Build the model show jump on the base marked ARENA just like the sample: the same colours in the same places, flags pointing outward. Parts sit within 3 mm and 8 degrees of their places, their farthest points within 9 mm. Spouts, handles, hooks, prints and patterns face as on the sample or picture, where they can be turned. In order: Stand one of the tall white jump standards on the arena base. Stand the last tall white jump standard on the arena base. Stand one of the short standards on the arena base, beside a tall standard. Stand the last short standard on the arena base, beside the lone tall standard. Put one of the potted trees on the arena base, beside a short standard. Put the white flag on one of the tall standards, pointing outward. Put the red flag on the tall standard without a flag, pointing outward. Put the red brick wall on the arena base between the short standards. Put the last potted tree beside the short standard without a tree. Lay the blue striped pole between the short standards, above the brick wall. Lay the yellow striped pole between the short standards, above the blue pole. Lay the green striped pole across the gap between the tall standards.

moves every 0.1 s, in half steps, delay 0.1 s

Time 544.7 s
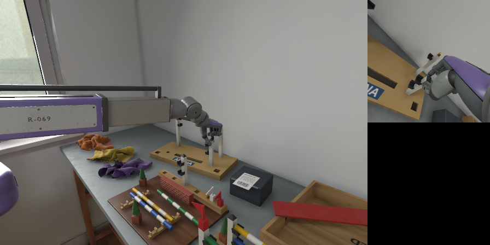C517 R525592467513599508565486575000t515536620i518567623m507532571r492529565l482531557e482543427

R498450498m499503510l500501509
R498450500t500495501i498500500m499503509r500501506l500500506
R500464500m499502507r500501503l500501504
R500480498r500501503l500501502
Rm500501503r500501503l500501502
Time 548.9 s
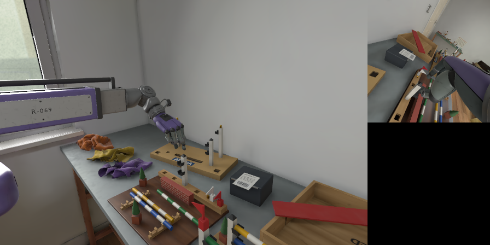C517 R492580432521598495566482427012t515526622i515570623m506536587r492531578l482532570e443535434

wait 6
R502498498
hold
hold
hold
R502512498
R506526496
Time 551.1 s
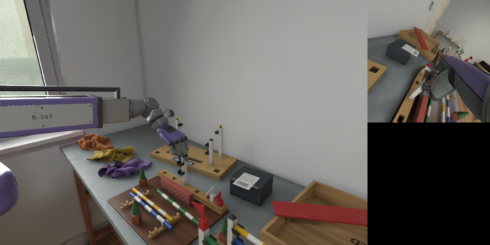C517 R495591431521598495566482427003t515532622i516562622m506536587r492531578l482532570e446544433

Rt500501500i499506501
Rt501506498i501498500m500499498r500500498l501500499
Rt502515494i502487497m500498496r500499496l501499496
Rt502518493i503482496m500498496l502499496
Ri502485496m500498496r500499496l502499496
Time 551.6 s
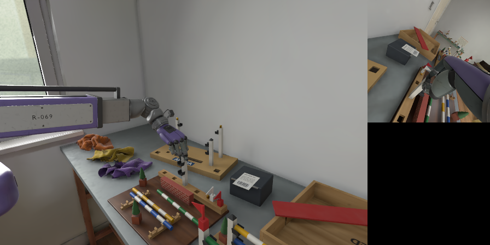C517 R495591431521598495566482427000t515537621i516563622m506535585r492531577l482532569e446544433

Rm500498496r500499496l502500496
R500496498m500498496r500499496l501499496
R500482498m501499496r500499496l501499496
R500464498m501499496r500499496l500499496
R500454498m500499496r500499496
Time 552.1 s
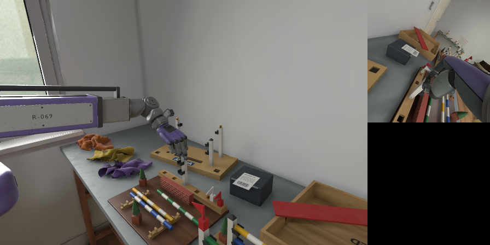C517 R495590431521598495566483427000t515537622i516561622m506533579r492529572l484530562e446542433

R500454498m500499496r500499496
R500466498t502518493m500499496r500499496l500501498
R500482498
Ri502488497m500500497r500500497
hold
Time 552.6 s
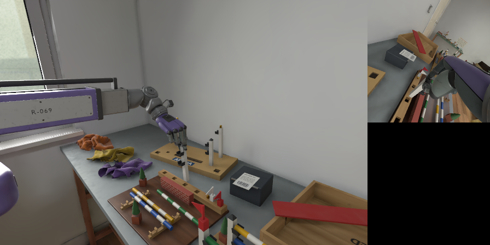C517 R495581431521598495566483427000t515537622i516561622m507531573r492528567l483530558e445535433

hold
R505498514500492500500m500501498r500501498l501500500
R510498530500484500500
R514498543500474500500
R515498555500466502500
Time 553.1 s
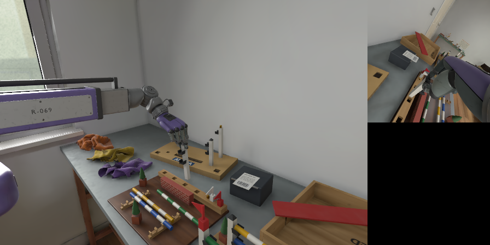C517 R496580434521598496570482431000t515537622i517561622m507532570r492528565l483531557e446535435

R513498561500462502500
R509498562502462502500
R506500564502460502500
R501498562500460502500
R497498562500460502500
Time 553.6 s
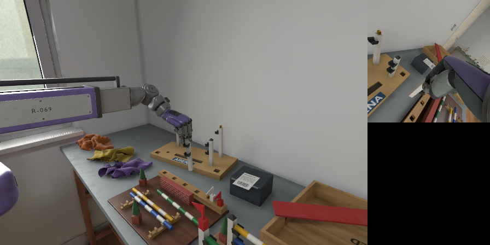C517 R499580450519598503589484458000t515537622i517561622m507532570r492529565l484531557e446534439

R496498564502460502500t503517493r499500498
R492500565502460502500
R487500563502460502500
R483498561502462504500
R481498561500460504500
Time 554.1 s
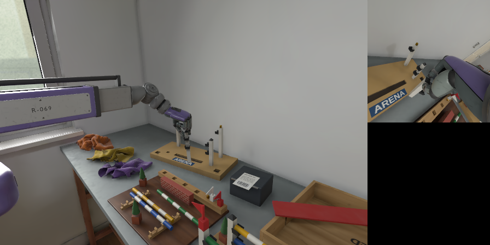C517 R497581468515598508599485492000t515537622i517561622m507532570r492528565l483531557e446534443

R479498559500460502500
R475498557502460502500t504518493
R471498556502460504500
R469498556502460504500
R467498554502462502500
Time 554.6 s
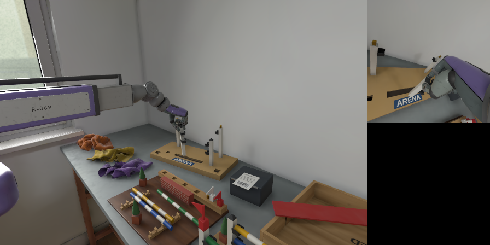C517 R491581484509599512596488527000t516537622i517561622m507532570r492528565l483531557e445533447

R465498552502462502500
R461498548500460504500
R460498544500460504500
R458498542502460504500
R456502539502462504500
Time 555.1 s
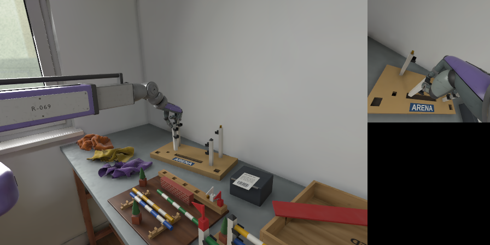C517 R482581498502599514581490558000t517537622i517561622m507532570r492528565l483531557e445533452

R460510530502466502500
R469516522502474502500
R481514513500484502500
R490508505500492502500
hold
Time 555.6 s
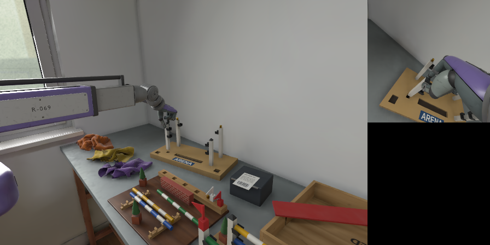C517 R473584506497599514563491577000t517537622i517561622m507532570r492528565l483531557e445535455

hold
hold
hold
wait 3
R500502498498496500500
R500506498496492498500
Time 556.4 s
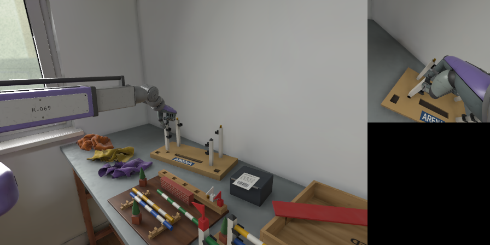C517 R473584506496599514562491578000t517537622i517561622m507532570r492528565l483531557e445535455

hold
R500500498
R500498498500498500500
hold
Rt502518492i501488497
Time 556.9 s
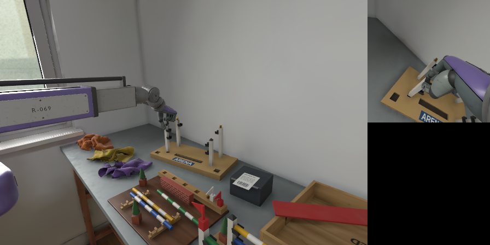C517 R473585506496599512558492581000t517537622i517561622m507532570r492528565l483531557e446536455

hold
hold
R500502498
R500506498
R500508498
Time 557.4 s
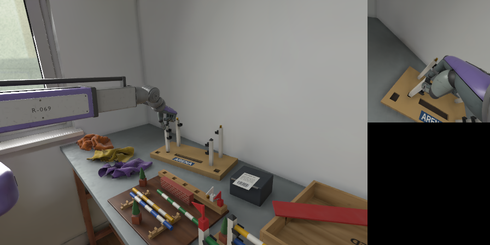C517 R473586506496599512558492581000t516537622i516561622m507532570r492528565l483531557e446536455

R500508498
R500510498
R500510498
R500510498
R502508498
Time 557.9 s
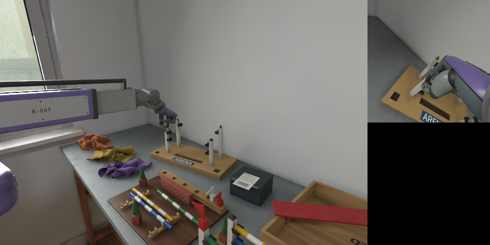C517 R473588506496599512558492581000t516537622i516561622m507532570r492528565l483531557e446538455

R502506498
R500506498
hold
R500504498t501517493
R500504498t501520491i502484496l500500501
R500510498t502524489i503481494
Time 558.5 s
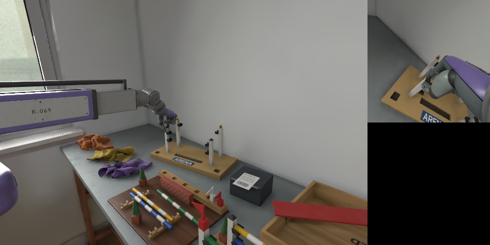C517 R473589506496599512558492581000t516537622i516562622m507532570r492528565l483531557e446539455

R500518498500498500500t502524488i503480494
R500522498
R500522498500498500500i504479493
R498518498500498500500
R500514498500498500500
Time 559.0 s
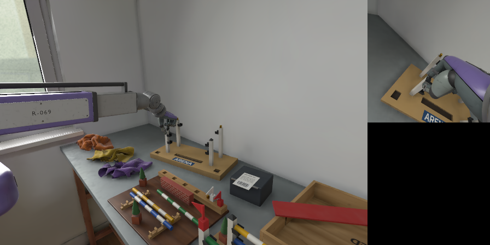C517 R473592506496599513557492582000t516539621i517563622m507532570r492528564l483531557e446542455

R500512498
hold
Rt502521490i501477492
hold
hold
R500512500
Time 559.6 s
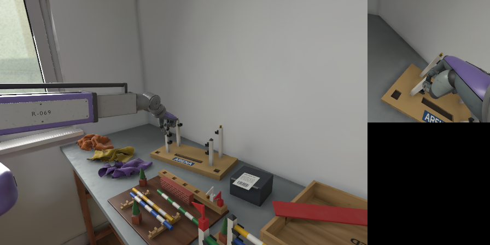C517 R473593505497599513557491582000t515540621i516563622m507532570r492528564l483531557e446543455

R500514500
R500512498500506500500
R500508496502512500500
R500504496
R502500496t503516493i503483495l501500500
R502500498t501506498i501494499r500500499l501500500
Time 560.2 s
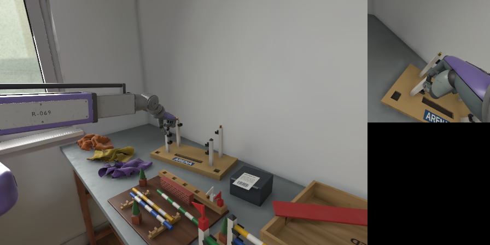C517 R473592505498599515561490579000t515539621i516563622m507532570r492528564l483531557e445543454

Rt501500500i500501500r500500501l500500501
Rr500500501l500500501
Rt501499500i500501500r499500500
Rt500499500r500500499
Rt500498500i500502500
Rt500498499
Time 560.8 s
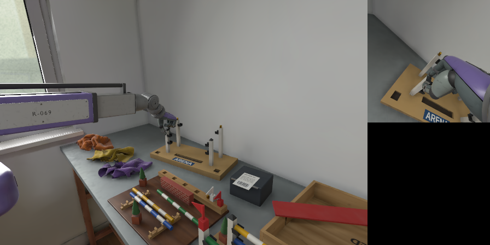C517 R473593505497599514561490579000t515537621i516566623m507533570r492528565l482530557e445543454

hold
Rt500496500m500500504r500500503l500500503
R500494498t500492501i500503500m500500507r500500505l501499506
R500480496t500491501i499504500m499502512r499502509l500501507
R500464494t500493501l500501505
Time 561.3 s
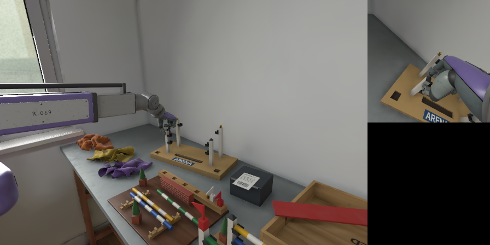C517 R473592505497599514561490579004t515531621i516569623m507532575r492528569l483530561e445543454

R502452492t500496501i499501501m500502505r500501504l500502508
R502450492i500499500m500501503r500502504
R500464492i500498500m500501503r500501503l500501502
R500480496m500501503r500501502l500501502
Rm500501503l500501502
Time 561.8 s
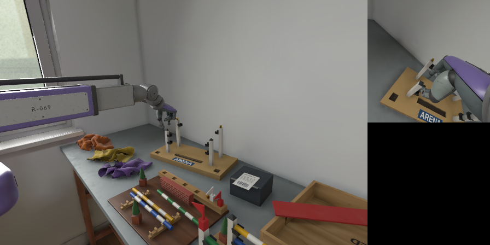C517 R473582504497599514561490579012t515526622i515570623m506535584r491531577l482532568e445534453

Rm500501502
R500498498
hold
Rl500500501
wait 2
Rt500499500i500502500m500501501
Rt500491501i501510500m499505509
Rt500479502i503521499m498525529
Rt501474501i506528497m497545535
Rt501475499i505525496m499555526
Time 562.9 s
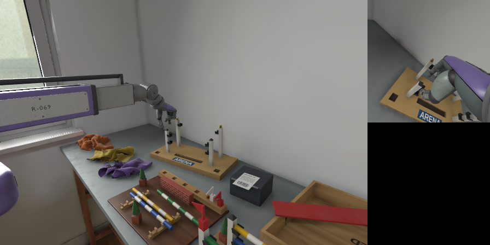C517 R473582504497599514561490579028t515518623i516579623m505542597r492531578l482532570e445533453

Rt500482498i506515497m502547510
Rm503529501
hold
hold
R505498490498510500500t500503500i500497501m500495500
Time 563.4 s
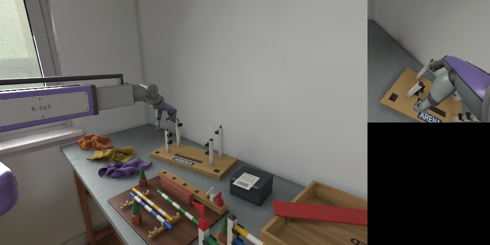C517 R473582504497599514561490579093t515491622i523603619m506604623r492531578l482532570e445533453

R511498481496518502500t500507500i500494502m500490500
R515496473496526502500t500510500i500491503m500488500
R516496467494532500500t500511500i500490503m500489500
R516498461492536500500t500511500i500489502m500489500
R516498457492538502500t500511500i500489501m500489500
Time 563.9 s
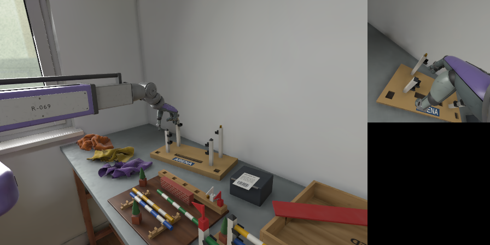C517 R476581499498599511574494567079t515500622i524595622m507593623r492531578l482532570e443532452

R513498453492538502500t500510500i500489501m500489500
R509498451492538502500t500507500i500489500m500489500
R507498450490538501500t500506500i500489500m500493500
R505498450490538501500t500506500i500491500m500495500
R501500450492538502500t500506500i500497500m500496500
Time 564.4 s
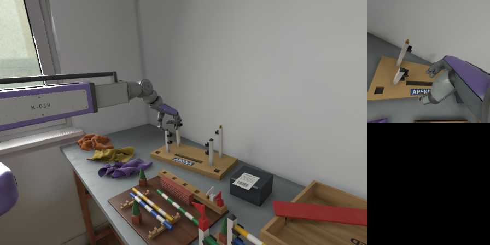C517 R479581487499600505593499538049t515514622i524578623m507576623r492531578l482532570e440531450

R497500446492538502500t500507500i500498500
R493498446490538503500t500501499i500496499m500496499
R489498447490538503500t500497500i500499500m500499500
R487500447490538503500t500499500
R485500447490538503500t500504500
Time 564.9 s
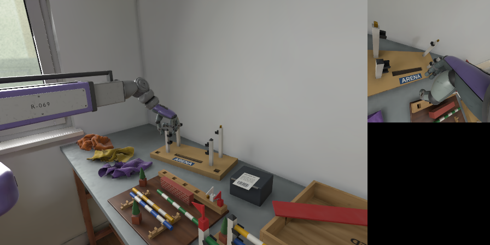C517 R478581473497600498600503504037t515519622i524571623m506572623r492531578l482532570e437530449

R481500447490538503500t500509498i500497499m500496499r500500499l501500500
R477500447492540502500t500502500i500499500m499500500r499500500l500500501
R475500447492538502500t500501500m500501500
R471502450490538505500
R469508452490538505500i500501500
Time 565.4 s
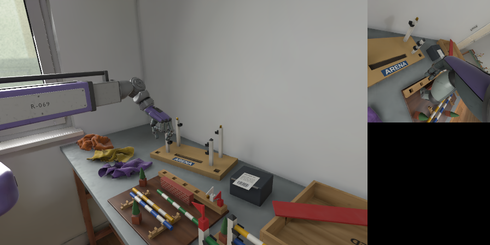C517 R473582460494600493595503469034t515523622i524571623m506571623r491531578l482532570e433530448

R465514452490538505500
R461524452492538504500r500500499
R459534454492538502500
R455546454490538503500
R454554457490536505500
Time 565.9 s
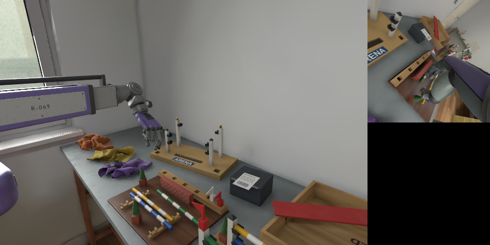C517 R463587447489599489579502438035t515523622i524572623m506572623r491531578l481532571e430534446

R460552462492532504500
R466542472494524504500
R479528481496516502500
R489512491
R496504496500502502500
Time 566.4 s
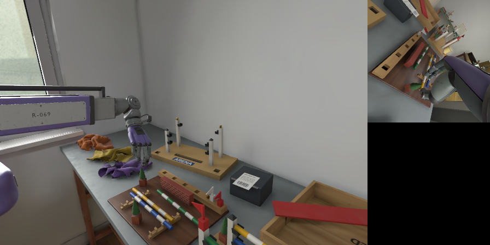C517 R454598439484598487561499420035t515523622i524572623m506572623r491531578l481532571e428544445

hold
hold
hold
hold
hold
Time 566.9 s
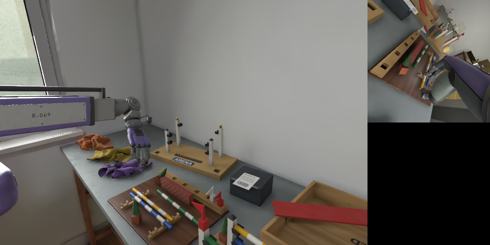C517 R453599439483598487560500420035t515523622i524572623m506572623r491531578l481532571e428545445

hold
R512486501502494500500
R526474505506484502500
R540470508510476503500
R551472509512470503500
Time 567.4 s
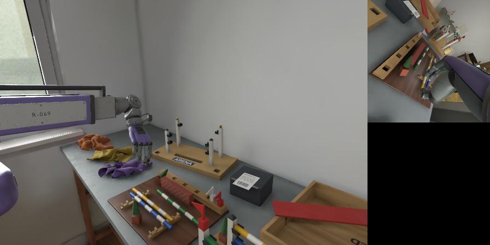C517 R456596439483598488564502423035t515523622i524572623m506572623r491531578l481532571e429542444

R555482509514466501500
R553492509516464501500
R549498509516464501500
R547498509514464501500
R542498508514464501500
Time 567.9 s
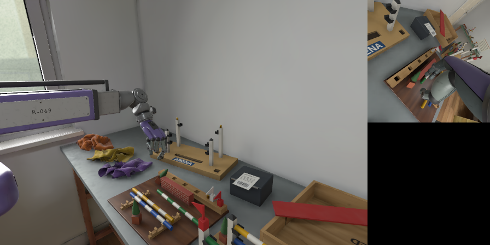C517 R469593443483598495584512447035t515523622i524572623m506572623r491531578l481532571e436537437

R538500508514464503500
R535500508516464503500
R532500506516464501500
R526498507516464501500
R524498507514466503500
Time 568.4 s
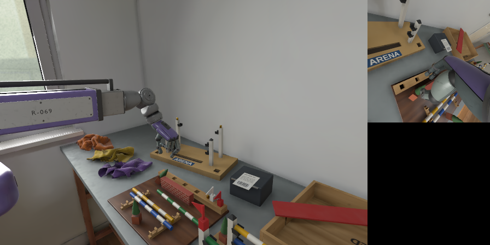C517 R479593445481598502596519479035t515523622i524572623m506572623r491531578l481532571e443536429

R522498505514466503500
R518500503514464503500
R514500501516464503500
R510498501516466503500
R506498500514466501500
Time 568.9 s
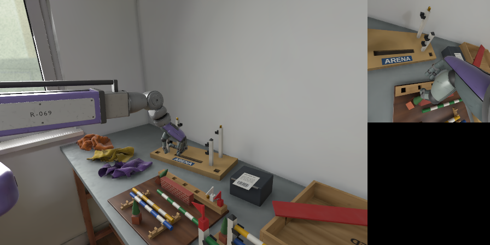C517 R484593447476597507596523513035t515523622i524572623m506572623r491531578l481532571e450536420

R504500496514464501500
R502500494514464503500
R500498492514464505500
R497498490514466503500
R493500486516466503500
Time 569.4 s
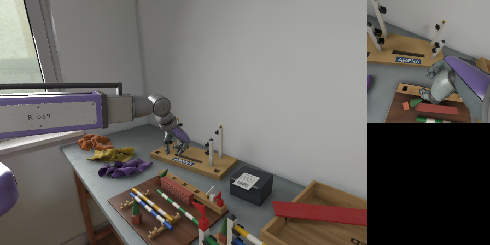C517 R485592447471595511586521546035t515523622i524572623m506572623r491531578l481532571e456537411

R489500483516464503500
R485500481514464503500
R479510477512464503500
R475520475514466503500
R477528477512472503500
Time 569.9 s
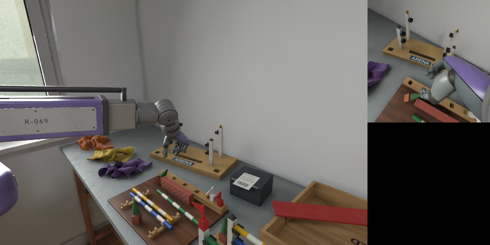C517 R482593442464593512566515574035t515523622i524572623m506572623r491531578l481532571e461541402

R481532481508478504500
R487524489504486502500
R494510494502492502500
hold
hold
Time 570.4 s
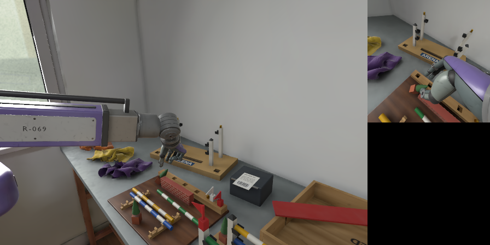C517 R477600438460591512551511585035t515523622i524572623m506572623r491531578l481532571e463548397

R498500500
hold
hold
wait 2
R502504500496504502500
R504508500492508504500
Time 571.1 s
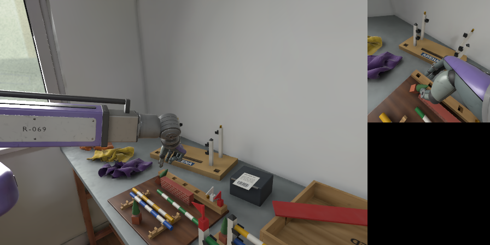C517 R477600439460591512551511585035t515523622i524572623m506572623r491531578l481532571e463548397

R504512502490510505500
R504514504488512505500
R504516502486512507500
R502518502486512507500
R496524502490510505500
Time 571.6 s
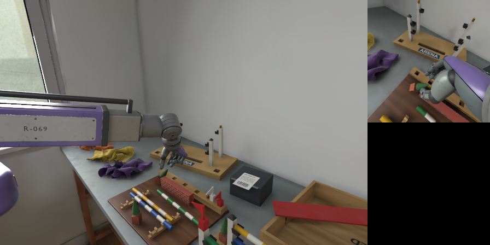C517 R478603439456590508558522579035t515523622i524572623m506572623r491531578l481532571e464549400

R490532503494506502500
R486536501
R486532501t500501500i500499500m500498500
R490518501t500505500i500496500m500495500
R494508498
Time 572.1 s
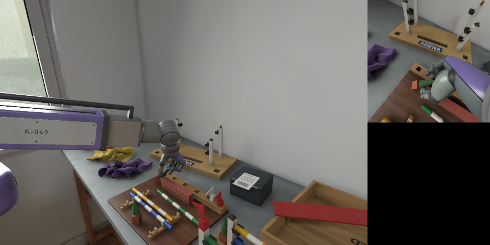C517 R476612440454589505561527575034t515523622i524572623m506572623r491531578l481532571e462555403

R498502498t500504500i500496500m500495500
Rt500504500i500495500m500495500
Rt500504500m500495500
Rt500504500i500495500m500495500
Rt500504500i500495499m500495500
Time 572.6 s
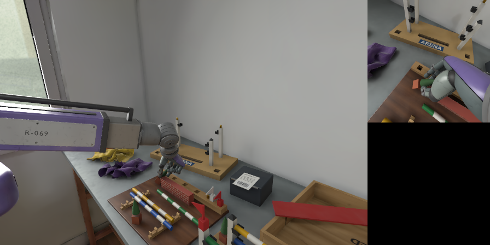C517 R475613440454589505561527575021t515529622i524565623m506564623r491531578l481532571e462556403

Rt500504500i500495499m500495500
Rt500499500m500495500
Rt500503499i500501500m500499499l501500500
Rt500509497i499499500m500497498r501499496l501500497
Rm500498498l502499496
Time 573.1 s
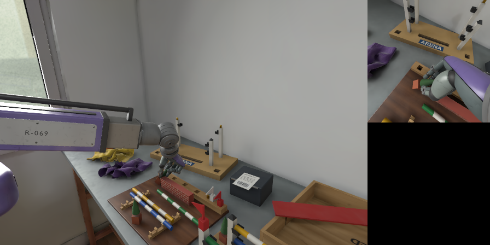C517 R475613440454589505561527575015t515530622i524561622m507559623r491531578l481532571e462556403

Rt500506498m500498499r500499496
Rt500504499m499497499r500499496l502499496
R500496500r500499496
R500484500r500499496l501500497
R500468500r500499496
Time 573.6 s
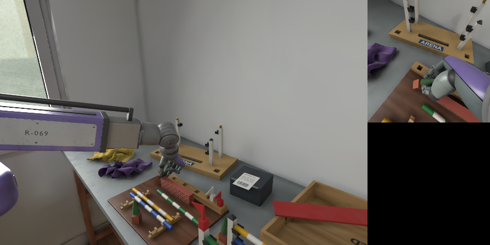C517 R475613440454589505561527575014t515532622i523562623m506561623r492530573l483531565e462555403

R498462498t500506499i500497500m500496499r500499496l500500498
R500466498
R500480498t500506498r500500497
Rt500507498
R500498500m500496498r500500498l501501500
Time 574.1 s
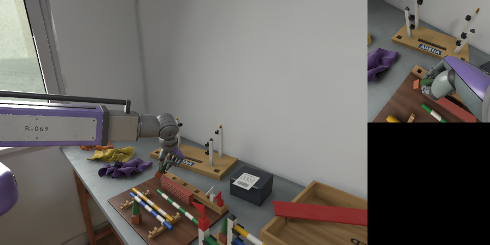C517 R475605440455589505561527575013t515532622i524561623m506560623r492529569l483530562e461549402

Ri500497499r500500497l501501499
hold
hold
R518496507498504494500t500508498l501500500
R541494516493508488500r499500498
